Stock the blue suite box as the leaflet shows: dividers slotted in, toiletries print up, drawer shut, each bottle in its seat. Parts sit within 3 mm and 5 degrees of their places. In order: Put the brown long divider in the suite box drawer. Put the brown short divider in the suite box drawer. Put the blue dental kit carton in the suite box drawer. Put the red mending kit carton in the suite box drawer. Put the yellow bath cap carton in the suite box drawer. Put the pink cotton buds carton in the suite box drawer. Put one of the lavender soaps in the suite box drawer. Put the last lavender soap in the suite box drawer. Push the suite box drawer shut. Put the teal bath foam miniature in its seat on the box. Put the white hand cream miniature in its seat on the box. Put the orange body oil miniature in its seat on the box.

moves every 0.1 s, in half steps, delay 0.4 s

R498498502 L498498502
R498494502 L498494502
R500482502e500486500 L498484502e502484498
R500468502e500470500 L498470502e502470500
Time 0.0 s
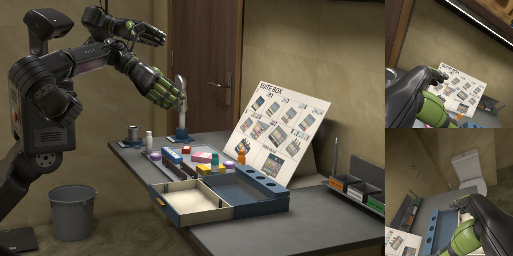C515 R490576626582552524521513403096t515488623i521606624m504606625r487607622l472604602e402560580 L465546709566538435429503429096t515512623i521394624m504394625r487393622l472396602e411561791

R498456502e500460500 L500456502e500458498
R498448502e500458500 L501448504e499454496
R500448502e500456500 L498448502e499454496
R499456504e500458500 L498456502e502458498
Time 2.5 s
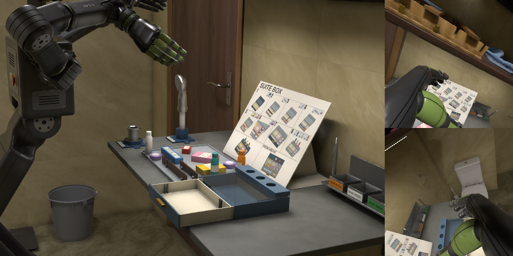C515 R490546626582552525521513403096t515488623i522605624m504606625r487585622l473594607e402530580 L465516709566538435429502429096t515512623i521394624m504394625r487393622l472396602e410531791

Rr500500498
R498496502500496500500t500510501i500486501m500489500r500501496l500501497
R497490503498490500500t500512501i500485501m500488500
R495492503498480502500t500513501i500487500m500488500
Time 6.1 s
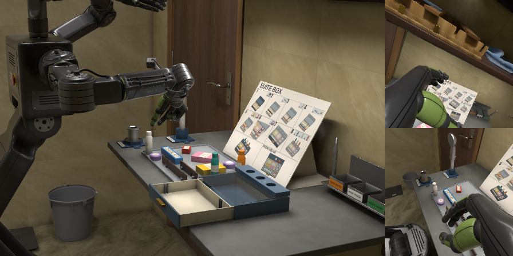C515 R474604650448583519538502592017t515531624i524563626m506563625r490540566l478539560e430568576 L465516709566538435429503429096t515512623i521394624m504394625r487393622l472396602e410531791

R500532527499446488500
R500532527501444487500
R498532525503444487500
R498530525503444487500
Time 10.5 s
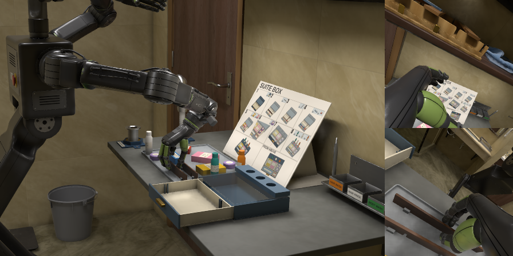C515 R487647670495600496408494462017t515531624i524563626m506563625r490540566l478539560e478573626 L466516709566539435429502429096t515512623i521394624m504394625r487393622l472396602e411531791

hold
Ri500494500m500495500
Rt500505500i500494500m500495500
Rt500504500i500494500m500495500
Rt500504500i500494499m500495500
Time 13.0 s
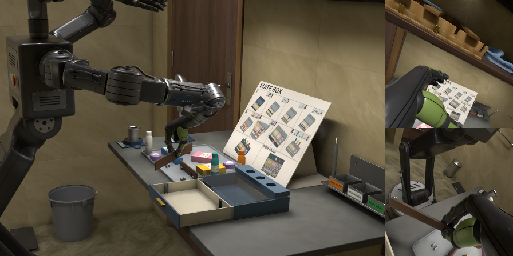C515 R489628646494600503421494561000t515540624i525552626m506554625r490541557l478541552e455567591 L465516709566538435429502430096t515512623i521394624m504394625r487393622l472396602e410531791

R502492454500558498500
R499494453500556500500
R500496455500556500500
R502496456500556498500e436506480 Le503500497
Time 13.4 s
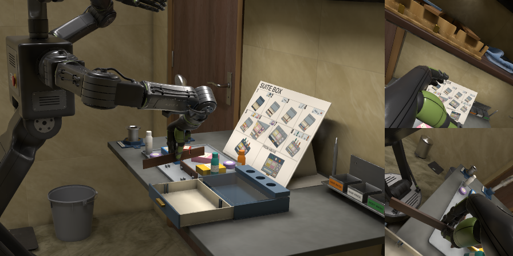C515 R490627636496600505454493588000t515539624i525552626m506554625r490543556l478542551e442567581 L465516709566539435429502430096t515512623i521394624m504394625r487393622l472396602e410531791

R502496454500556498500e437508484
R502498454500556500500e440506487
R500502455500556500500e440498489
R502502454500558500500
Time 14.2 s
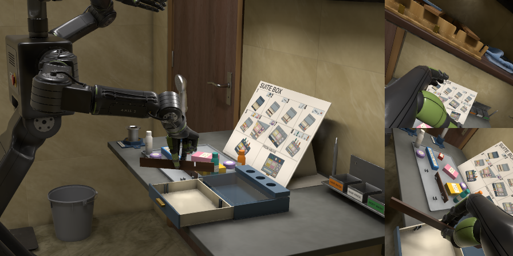C515 R492626615502600506539493592000t515540624i525552626m506554625r489543556l478542551e413568572 L465516709566538435429503430096t515512623i521394624m504394625r487393622l472396602e411531791

R502520463500550500500
R501524469498542500500
R499530480498528500500e504490501
R500530490500514498500
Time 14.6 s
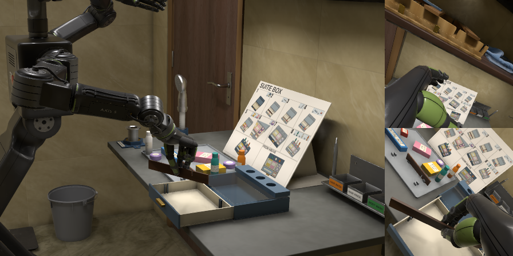C515 R493628604505600505574493567000t515540624i525552626m506554625r489543556l478542551e403564571 L465516709566538435429503429096t515512623i521394624m504394625r487393622l472396602e411531791

R499518496500506498500t504517493
hold
hold
R498498502
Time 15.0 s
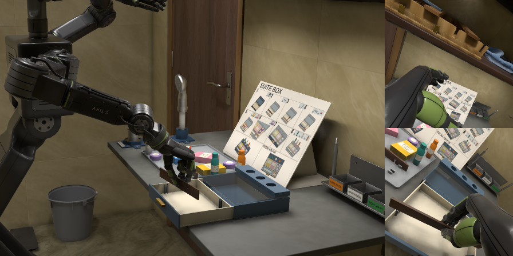C515 R493634597505600503591494541000t515540624i525552626m506554625r489543556l478542551e401560571 L465516709566538435429503429096t515512623i521394624m504394625r487393622l472396602e411531791

hold
R501498496502504500500
R504498489504510501500
R504498489504510501500
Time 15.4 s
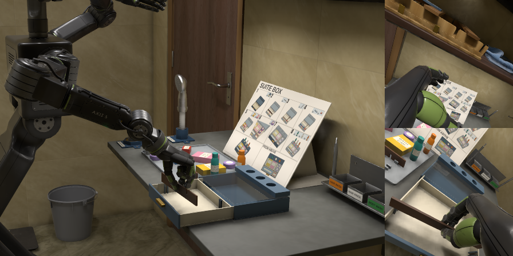C515 R494637597506600503592493538000t515540624i525552626m506554625r489543556l478542551e402560571 L465516709566538435429503429096t515512623i521394624m504394625r487393622l472396602e411531791

R503498493504508499500i496489495
R501498496
hold
hold
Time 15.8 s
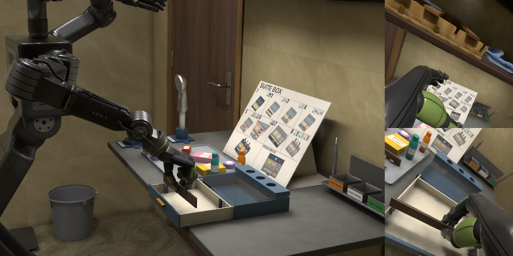C515 R494637595506600505594493534000t515540624i525552626m506554625r489543556l478542551e402560571 L465516709566538435429503429096t515512623i521394624m504394625r487393622l472396602e411531791

hold
R497500503
R497502505
R499502504498498500500
R498502502
hold
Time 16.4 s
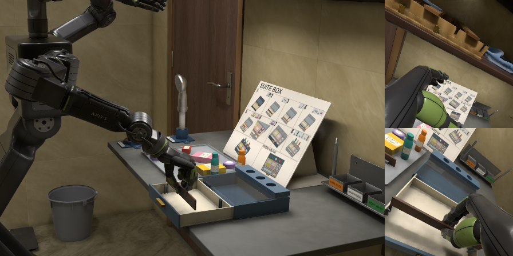C515 R495637594506600506595492531000t515540624i523553626m506554625r489543556l478542551e402560571 L465516709566538435429503429096t515512623i521394624m504394625r487393622l472396602e411531791

R498500502
R498500502
R498500502
R498502502
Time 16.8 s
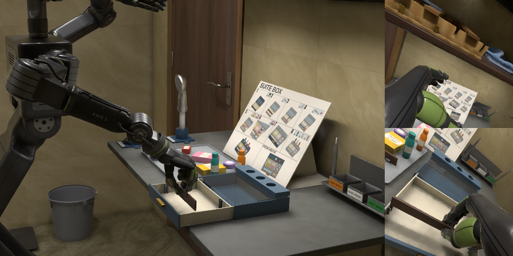C515 R494638594506600505594492532000t515540624i523553626m506554625r489543556l478542551e402560571 L465516709566538435429503429096t515512623i521394624m504394625r487393622l472396602e411531791

R498504502
R500504502
R500502502i498490496
R498502502
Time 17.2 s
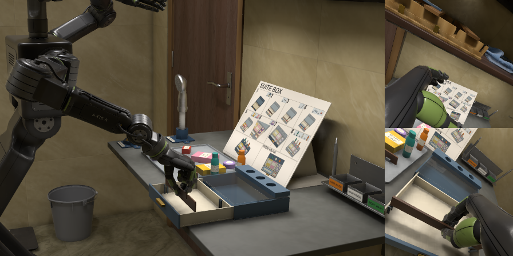C515 R494639594506600505594492532000t515540624i523553626m506554625r489543556l478542551e402560571 L465516709566538435429503429096t515512623i521394624m504394625r487393622l472396602e411531791

R496502501
R496504501
R496506501
R498506502
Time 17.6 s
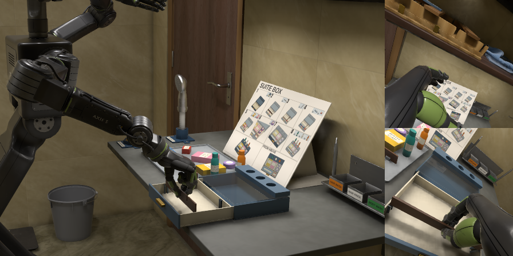C515 R495640594506600505594492532000t515540624i523553626m506554625r489543556l478542551e403561571 L465516709566538435429503429096t515512623i521394624m504394625r487393622l472396602e411531791

R500506502
R498506502
R498506502
R498506502
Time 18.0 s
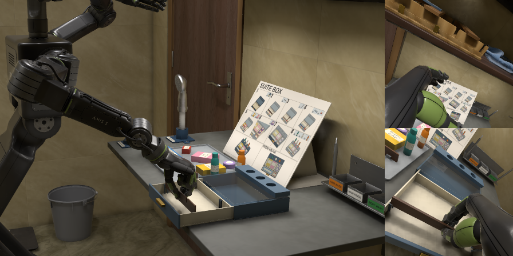C515 R494642594506600505594492532000t515540624i523553626m506554625r489543556l478542551e403561571 L465516709566538435429503429096t515512623i521394624m504394625r487393622l472396602e411531791

R498506502
R498508500
R498508500
R498506502
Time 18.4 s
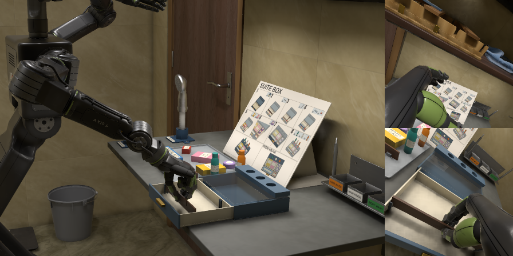C515 R494643594506600505594492532000t515540624i523553626m506554625r489543556l478542551e404561571 L465516709566538435429503429096t515512623i521394624m504394625r487393622l472396602e411531791

R498506502
R498504502
hold
hold
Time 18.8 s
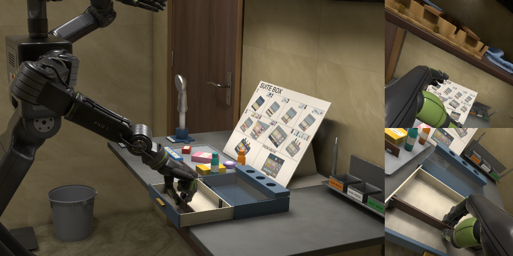C515 R494646594506600505594492532000t515540624i523553626m506554625r489543556l478542551e405562571 L465516709566538435429503429096t515512623i521394624m504394625r487393622l472396602e411531791

hold
Rt502509497i499495498m500496498
Rt500501500i500500501m500499500
Rt500498500i500502500m500502500
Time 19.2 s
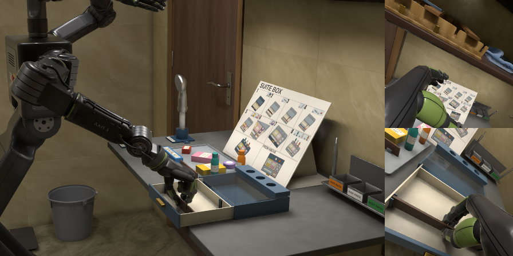C515 R495646594507600505594492532000t515540624i523553626m506554625r489543556l478542551e406562571 L465516709566538435429503429096t515512623i521394624m504394625r487393622l472396602e411531791

R498498502t500496500i500505500m500504500
R498486502t500492500i500509499m500509500r500499502l500499501
R497472505t501492500i500510499r501497503l501497503
R495460515502500500500t500496500i500506499m500504500r500499505l500499504
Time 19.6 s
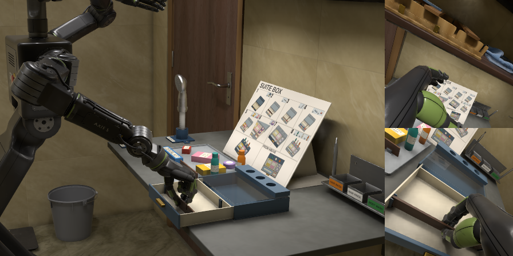C515 R495646594506600505594492532001t515538624i524554626m506555625r489543556l478542551e406562571 L465516709566538435429503429096t515512623i521394624m504394625r487393622l472396602e411531791

R495454534i500502500r500499503l501499503
R496458563505498503500r500501505l500501504
R498468589507496505500r500499505l501499504e519486502
R503478602507496503500r500499505l501499504e533498503
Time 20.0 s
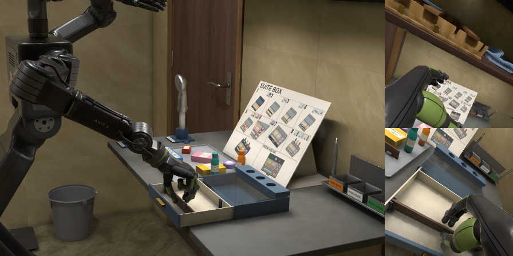C515 R494643595506600506594492532017t515531624i524563625m506563625r490541558l478540553e405561571 L465516709566539435429503429096t515512623i521394624m504394625r487393622l472396602e411531791

R504484608507496503500r500500502e542508503
R505490610r500500501l500500501e546520502
R507494609502498502500
R509496609500498500500
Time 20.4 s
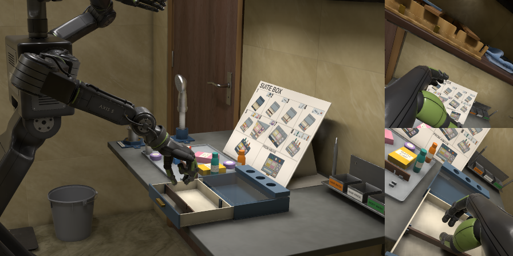C515 R494635610504599509594493534017t515531624i524563625m506563625r490541564l479539558e406557572 L465516709566538435429503429096t515512623i521394624m504394625r487393622l472396602e411531791

R508500607498498498500
R508502607496498499500
R510504606493498497500
R509504594491498496500
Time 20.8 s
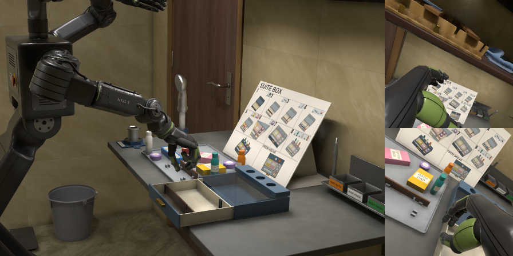C515 R496634634503599512593493536017t515531624i524563625m506563625r490540566l478539559e416560572 L465516709566539435429502429096t515512623i521394624m504394625r487393622l472396602e411531791

R506508579490498494500
R501516551493498495500
R498520525495500497500
R498514509
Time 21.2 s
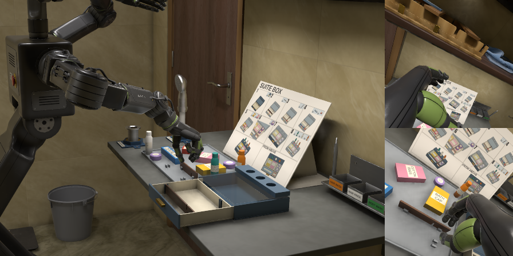C515 R499635657504600508592493538017t515531624i524563625m506563625r490540566l478539559e436566578 L465516709566539435429502429096t515512623i521394624m504394625r487393622l472396602e411531791

hold
hold
hold
R498508498
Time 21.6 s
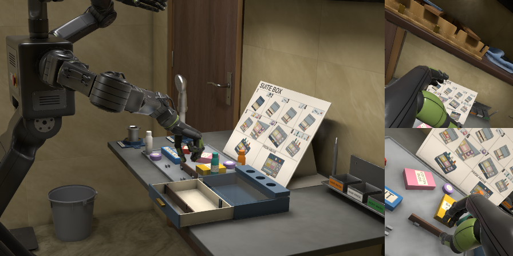C515 R500639666507600503592493538017t515531624i524563625m506563625r490540566l478539559e449570586 L466516709566539435429502429096t515512623i521394624m504394625r487393622l472396602e411531791

R498518498498500500500
R496524499
R496522499
R496518501
R498512500e507496505
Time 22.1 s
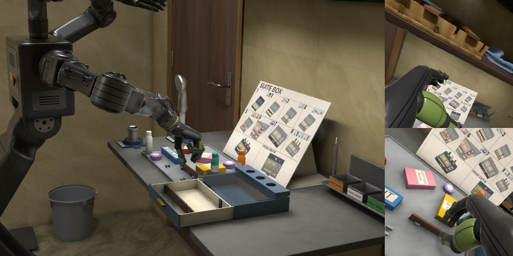C515 R500640666507600503592493538017t515531624i524563625m506563625r490540566l478539559e449570586 L465516709566538435429502429096t515512623i521394624m504394625r487393622l472396602e411531791

hold
R498498502
hold
hold
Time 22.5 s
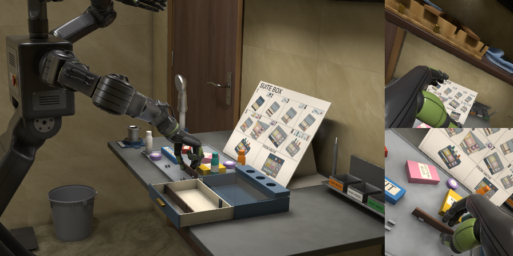C515 R500645666506600502592493538017t515531624i524563625m506563625r490540566l478539559e450572587 L466516709566539435429502429096t515512623i521394624m504394625r487393622l472396602e411531791

R498498498t500505500i500495500m500495500
R498500498
Ri500495500m500495500
Rt500504500i500495500m500495500
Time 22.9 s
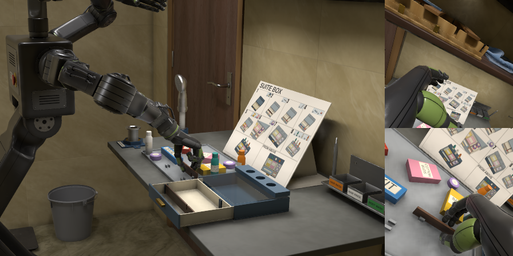C515 R500646666506600502592493538017t515531624i524563625m506563625r490540566l478539559e451571588 L465516709566539435429502429096t515512623i521394624m504394625r487393622l472396602e411531791

Rt500504500i500495500m500495500
Rt500504500i500494500m500495500
Ri500495500m500498500
R498496500t501506498i499497498m500497498r500500499
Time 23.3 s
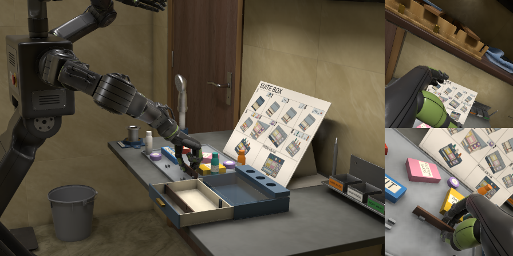C515 R500647666506600502592493538007t515535624i524558625m506558625r490540566l478539559e451571588 L465516709566539435429502429096t515512623i521394624m504394625r487393622l472396602e411531791

R498486500t502512495i498495497m499495496r500500497l501500498
R498472498t502517493i498493496m499493496
R498458484500510500500r500500497l501501497
R500452463500520500500i498492497m500492497r500500497
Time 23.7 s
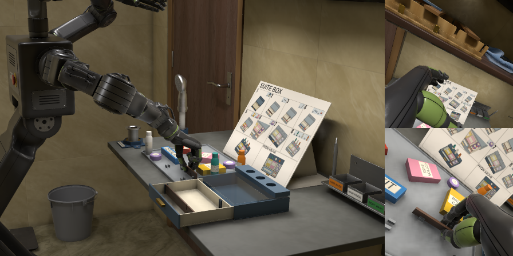C515 R500646666506600502592493538002t515537625i524554626m507554626r490540566l478539559e451571588 L465516709566539435429502429096t515512623i521394624m504394625r487393622l472396602e411531791

R500452438500534500500l501500498
R504458417500548500500m499492496r500500497l500500498
R505464406500554500500
R505470405500556500500r500501497l500500498
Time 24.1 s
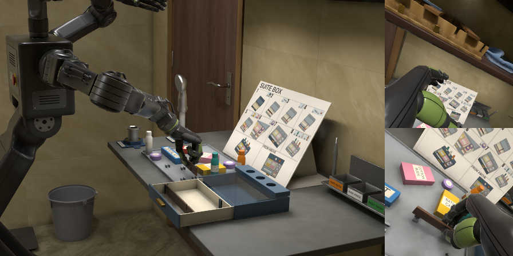C515 R500640663506600502594493533000t515540624i524554625m506554625r490540563l479540557e449570586 L466516709566538435429502429096t515512623i521394624m504394625r487393622l472396602e411531791

R504476403498556500500
R504480403498556500500r500501498l500501498
R504484403498558500500e471500488
R506488400498558498500e475504487
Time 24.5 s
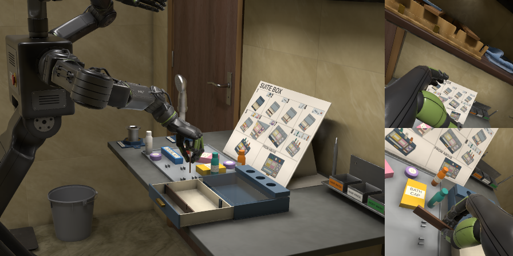C515 R501632644507600500600493498000t515540624i523554625m506553625r490540560l479540554e438566580 L465516709566538435429503430096t515512623i521394624m504394625r487393622l472396602e411531791

R504492401500556500500r499501499l500501499
R506494400500556500500
R506502402498556500500
R505508405498556500500r500501499
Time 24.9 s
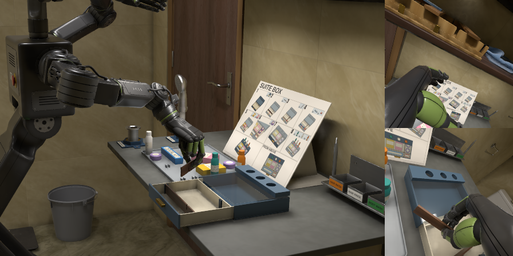C515 R502628622506600497589493456000t515540624i523554625m506553625r490541557l478541552e430565576 L466516709566539435429502429096t515512623i521394624m504394625r487393622l472396602e411531791

R505514415498550498500
R504520427498542498500
R501524452500528500500
R499526478500514500500
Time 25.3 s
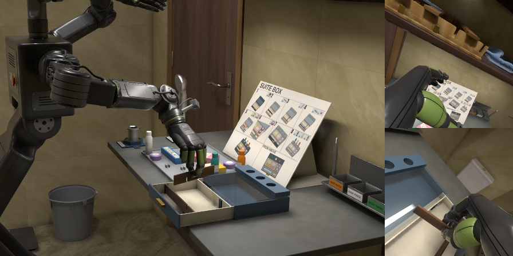C515 R504628600504600495563494422000t515540624i523554625m506553625r490542557l478541552e427565575 L465516709566538435429503429096t515512623i521394624m504394625r487393622l472396602e411531791

R499516494t501514495
hold
hold
R498498500498496500500
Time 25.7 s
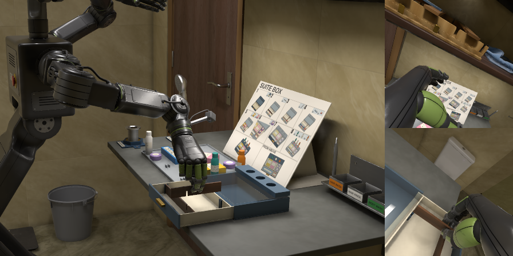C515 R505634586503600495539494408000t515540624i523554625m506553625r490543556l478542551e429565575 L466516709566539435429502429096t515512623i521394624m504394625r487393622l472396602e411531791

R500500498496494501500
R500500498496494499500
R498500500
R498500500500498500500
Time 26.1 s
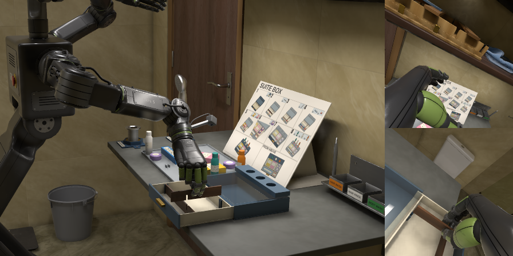C515 R505635585503600494539493408000t514539624i523554625m506553625r490543556l478542551e430565576 L465516709566538435429502429096t515512623i521394624m504394625r487393622l472396602e411531791

R498498500
hold
hold
hold
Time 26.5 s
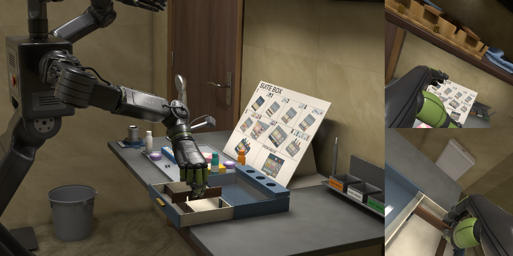C515 R505636585503600492542491410000t514539624i523554625m506553625r490543556l478542551e430565576 L465516709566539435429502429096t515512623i521394624m504394625r487393622l472396602e411531791

R497500503500502500500
hold
R498500500
R498502500
R498506500
R498506500
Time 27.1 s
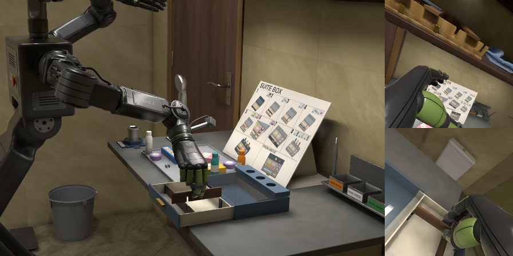C515 R505636585503600492542492409000t514539624i523554625m506553625r490543556l478542551e430565576 L465516709566539435429502429096t515512623i521394624m504394625r487393622l472396602e411531791

R498506500
R496506501
R497504503
R498502502
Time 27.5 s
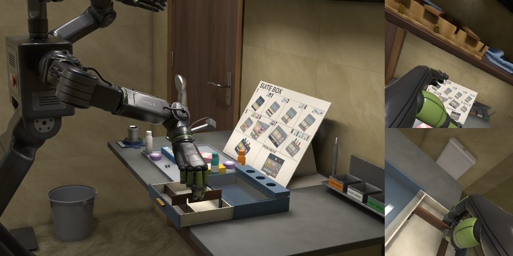C515 R505638585503600492542492409000t514539624i523554625m506553625r490543556l478542551e430565576 L465516709566539435429502429096t515512623i521394624m504394625r487393622l472396602e411531791

R500500500
R498502498
R496504501
R496506501t500514495
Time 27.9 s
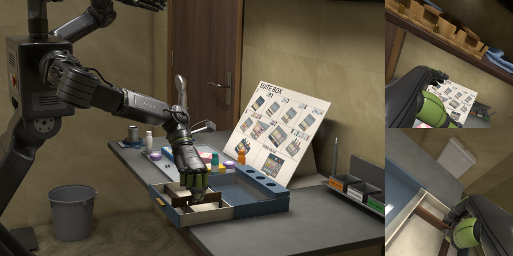C515 R505639585503600492542492409000t514539624i523554625m506553625r490543556l478542551e431565576 L465516709566539435429502429096t515512623i521394624m504394625r487393622l472396602e411531791

R498508500
R498506502
R498502502
hold
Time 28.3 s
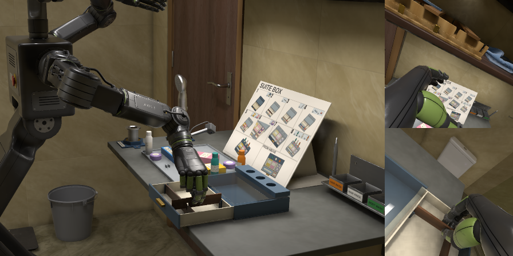C515 R505641585503600492542492409000t514539624i523554625m506553625r490543556l478542551e431565576 L465516709566539435429502429096t515512623i521394624m504394625r487393622l472396602e411531791

R496500501
R494502501
R496506501
R498508500
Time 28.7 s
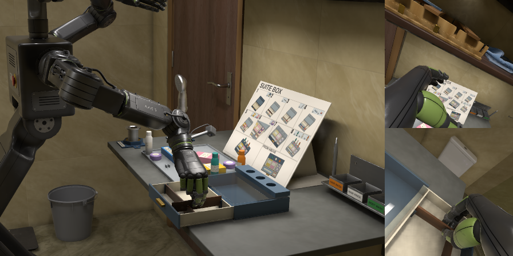C515 R506642585503600492542492409000t514539624i523554625m506553625r490543556l478542551e432566577 L466516709566539435429502429096t515512623i521394624m504394625r487393622l472396602e411531791

R498508500
R498506500
R498506500
R498506500
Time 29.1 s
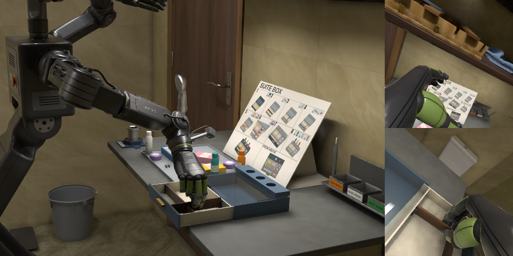C515 R505644585503600492542492409000t514539624i523554625m506553625r490543556l478542551e433566577 L465516709566538435429502429096t515512623i521394624m504394625r487393622l472396602e411531791

hold
hold
hold
Rt500511496i499494497m500495497
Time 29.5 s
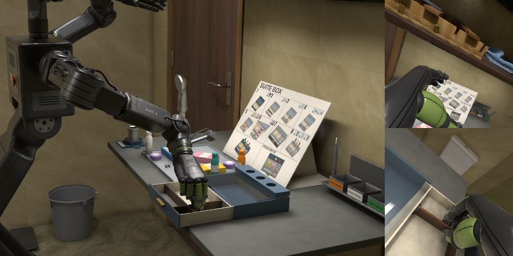C515 R505646585503600492542492409000t514539624i523553625m506553625r490543556l478542551e433566577 L465516709566538435429502429096t515512623i521394624m504394625r487393622l472396602e411531791

R496500501t500504499i500498499m500498499
Rt500499500i500501500m500501500
R498498500t500497500i500503500m500503500
R498490502t500495500i500505500m500505500
R498478502t501493500i500507500m500507500r500500503l500499501
R496462501t501496500r500499504l501498505
R496452501r500498507l500499504
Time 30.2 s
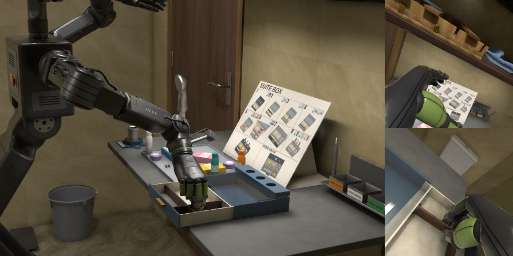C515 R505646585503600492542492409001t514538624i523554625m506554625r490543556l478542551e434566577 L465516709566539435429502429096t515512623i521394624m504394625r487393622l472396602e411531791

R496452501r500499504l500499503
R498456500r500501503l500500502e487504495 Le503500497
R498474500r500500502
Rr500500502l501500502
